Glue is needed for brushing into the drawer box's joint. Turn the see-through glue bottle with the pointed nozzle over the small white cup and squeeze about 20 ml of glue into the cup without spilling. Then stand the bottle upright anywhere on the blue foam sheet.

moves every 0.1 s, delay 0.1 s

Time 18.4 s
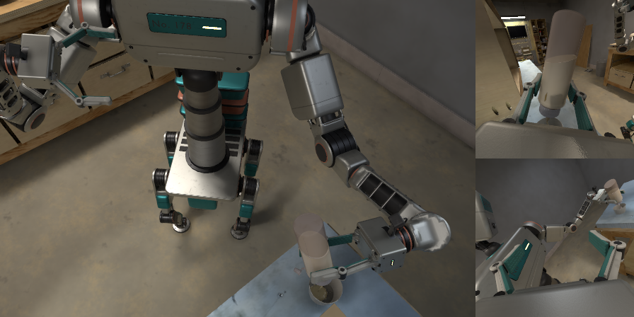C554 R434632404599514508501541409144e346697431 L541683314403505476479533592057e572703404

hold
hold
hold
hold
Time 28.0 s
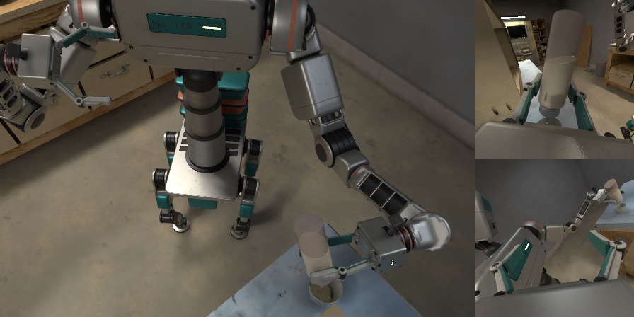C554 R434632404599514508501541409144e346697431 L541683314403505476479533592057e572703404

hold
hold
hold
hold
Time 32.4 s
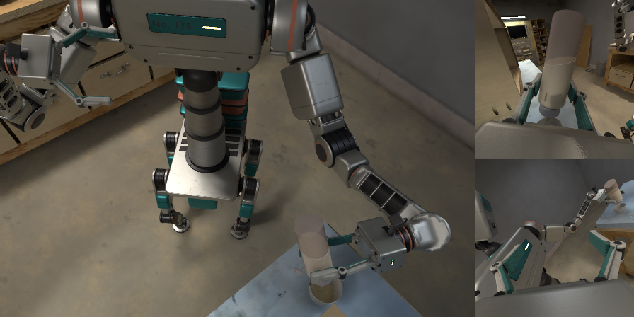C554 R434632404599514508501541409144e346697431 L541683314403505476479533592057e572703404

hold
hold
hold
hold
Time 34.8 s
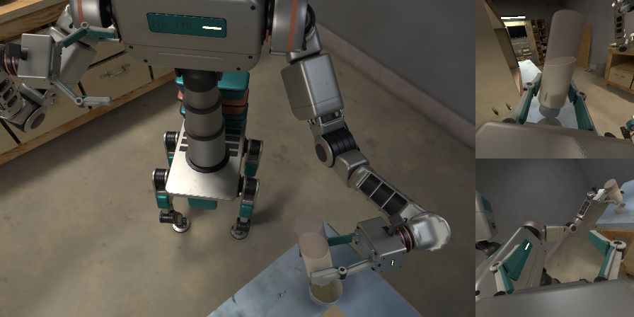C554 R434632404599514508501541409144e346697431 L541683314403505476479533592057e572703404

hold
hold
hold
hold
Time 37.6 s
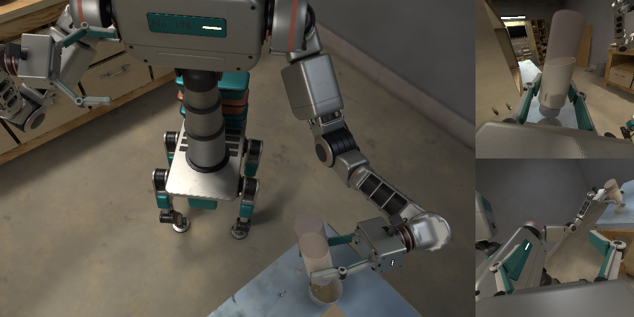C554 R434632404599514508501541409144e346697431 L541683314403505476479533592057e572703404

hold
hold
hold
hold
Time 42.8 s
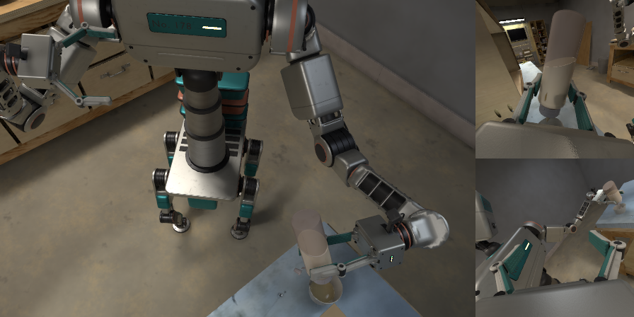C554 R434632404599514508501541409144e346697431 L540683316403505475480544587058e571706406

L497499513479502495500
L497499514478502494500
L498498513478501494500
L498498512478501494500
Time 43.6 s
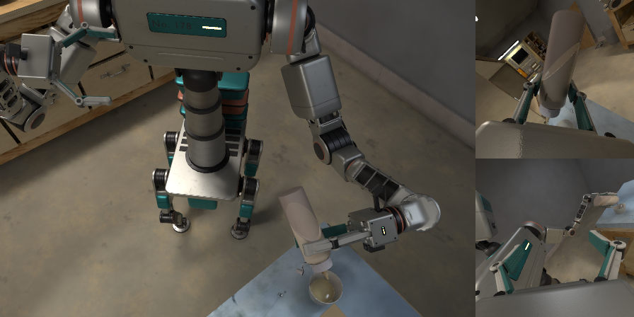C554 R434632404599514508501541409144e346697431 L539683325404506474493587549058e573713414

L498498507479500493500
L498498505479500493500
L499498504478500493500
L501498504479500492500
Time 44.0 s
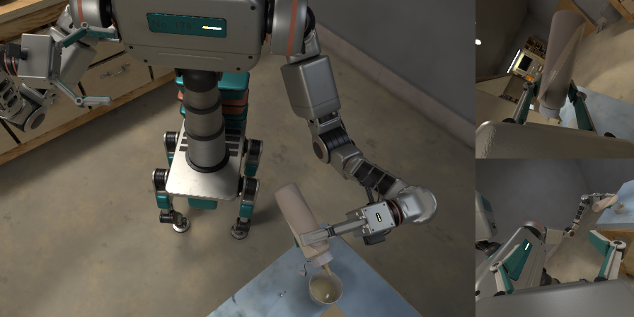C554 R434632404599514508501541409144e346697431 L538682327404508472501597524058e574714416

L503498503479499492500
L504498503479499492500
L506498503479499492500
L508498503479500491500e507500505
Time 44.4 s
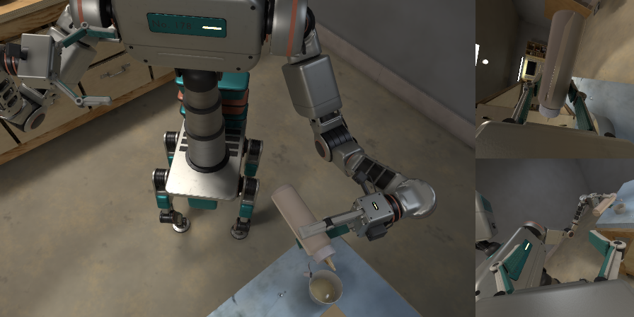C554 R434632404599514508501541409144e346697431 L539682328406510468511599497058e576715418

L510498503480500491500
L512499502480500491500
L513499502480500491500
L514499503480500491500
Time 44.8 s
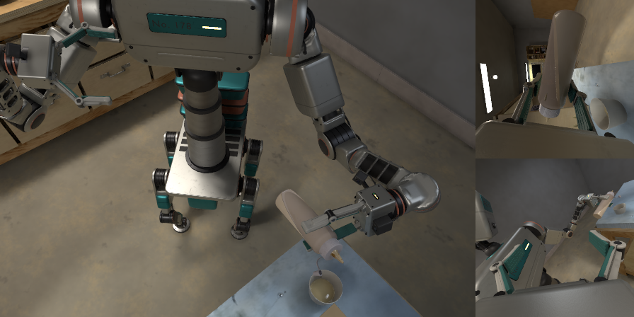C554 R434632404599514508501541409144e346697431 L544681329407512465523593471058e580715421

L514499504480500490500
L514499504480500490500
L514499504480501490500e510499507
L514499505480501490500e509499507
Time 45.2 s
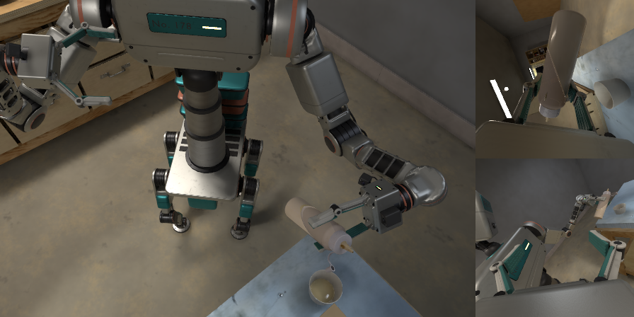C554 R434632404599514508501541409144e346697431 L548681330408514462532581451058e585714424

L513500506481501490500
L513500507481501490500
L512501507480502490500
L511502507480502490500
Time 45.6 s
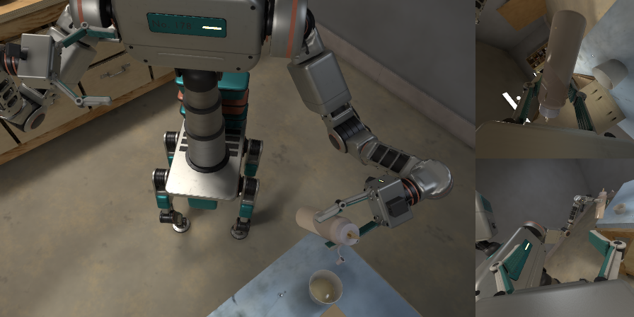C554 R434632404599514508501541409144e346697431 L553681332410516459542559431058e588714427

L509503508480502490500
L508505508480502490500
L507506509481503489500e505503512
L506509507481503490500
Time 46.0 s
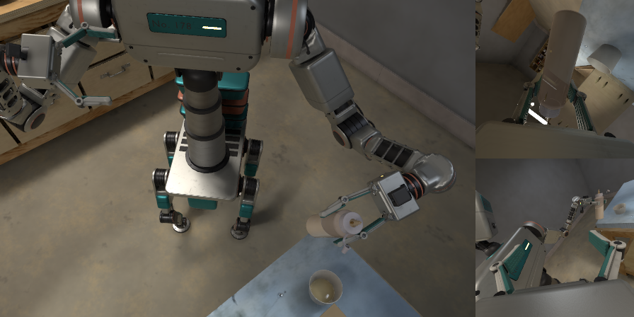C554 R434632404599514508501541409144e346697431 L556683335411517457546533418058e591715432

L504509506481503490500
L502510505482503491500
L501510504485503492500
L501512502489503494500
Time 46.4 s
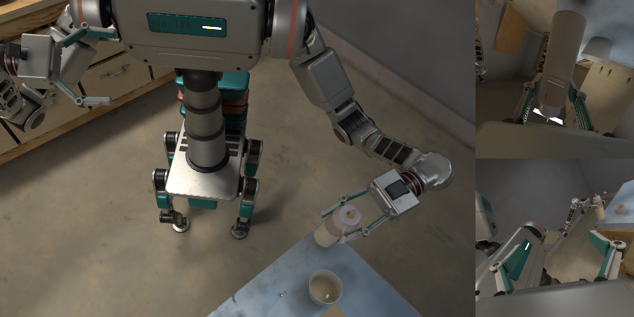C554 R434632404599514508501541409144e346697431 L557686337412518457546511412058e592716435

L501514501492502495500
L500514501
L500511501
hold
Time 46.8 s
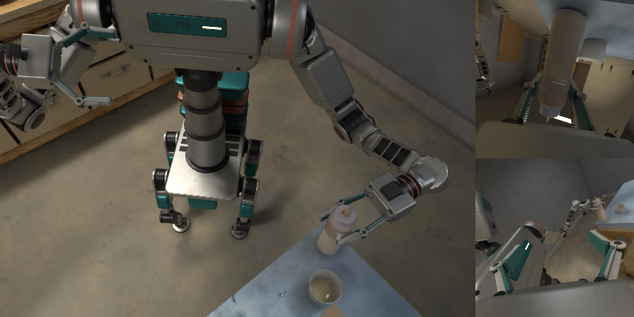C554 R434632404599514508501541409144e346697431 L558691337412518457544500410058e593717437

hold
hold
hold
L499504499500500500500
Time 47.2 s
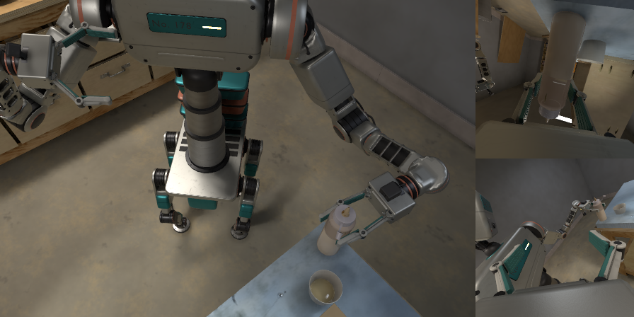C554 R434632404599514508501541409144e346697431 L558691337412518457544500410058e593717438

hold
hold
hold
L500505499501499499532
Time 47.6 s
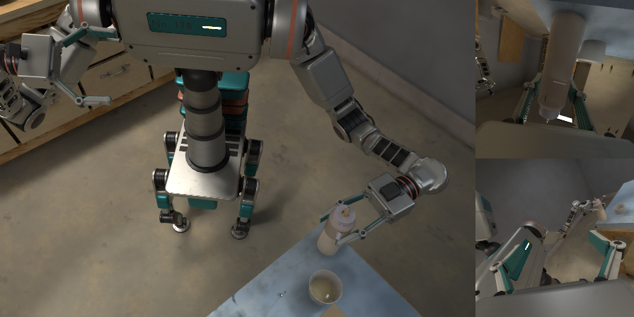C554 R434632404599514508501541409144e346697431 L558692337412518457544499410058e593717438

L501506500501499499536
L506505502
L513502506501500500540
L523495511501500500540e511495506
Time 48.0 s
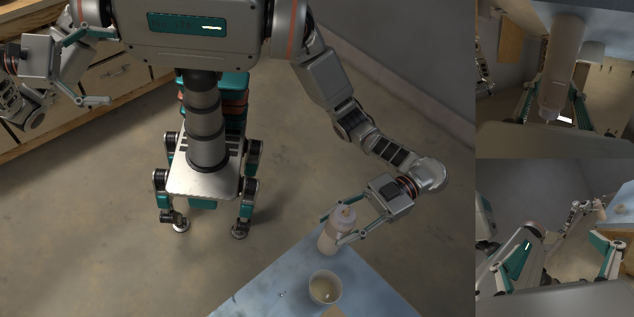C554 R433632404599514508501541409144e346697431 L559692337412519456544499410058e594717439

L530486514501500500540e515491506
L532473515500500500540
L529463514500500500540
L522460512500500500539
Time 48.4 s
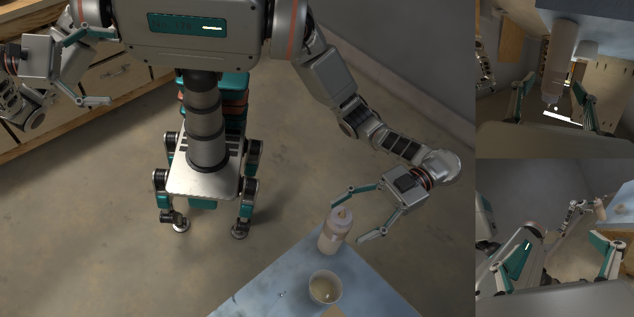C554 R434632404599514508501541409144e346697431 L569686342412519456544500410098e600712440

L517463508500500500540
L511469506500500500529
L508475503e506489493
L504485502
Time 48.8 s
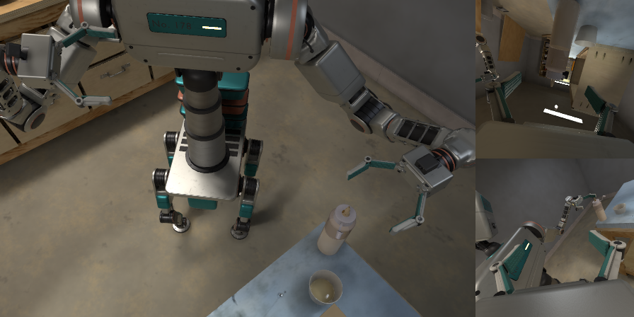C554 R434632404599514508501541409144e346697431 L575673345412519456545500411144e605707439

hold
hold
hold
hold
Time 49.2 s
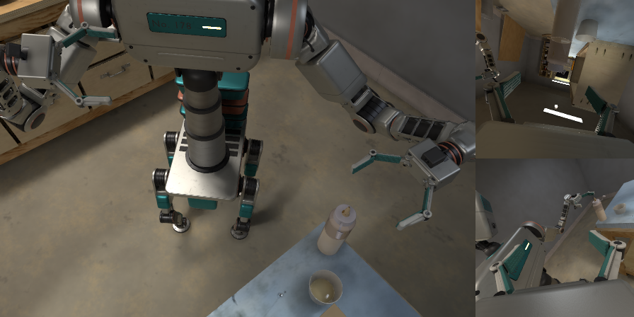C554 R434632404599514508501541409144e346697431 L575671346412519456545500411144e605706438

hold
hold
hold
hold
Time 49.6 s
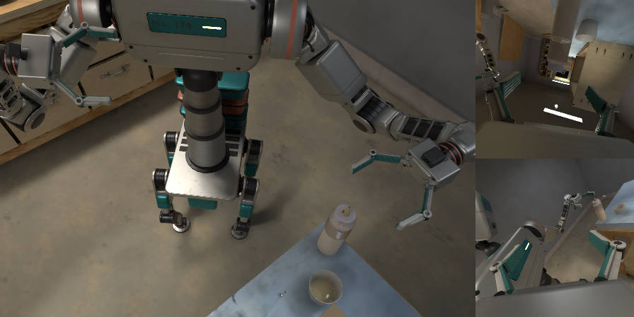C554 R434632404599514508501541409144e346697431 L575671346412519456545500411144e605706438

hold
hold
hold
hold
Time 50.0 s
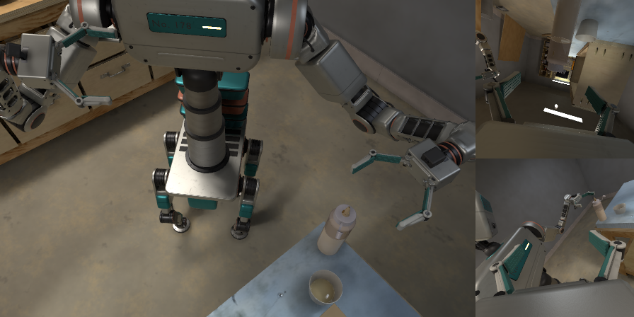C554 R434632404599514508501541409144e346697431 L575671346412519456545500411144e605706438

hold
hold
hold
hold
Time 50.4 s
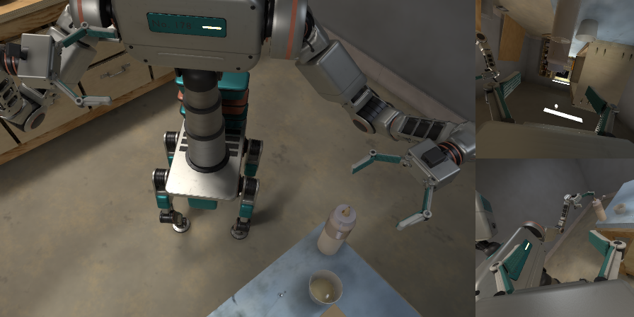C554 R434632404599514508501541409144e346697431 L575671346412519456545500411144e605706438

done
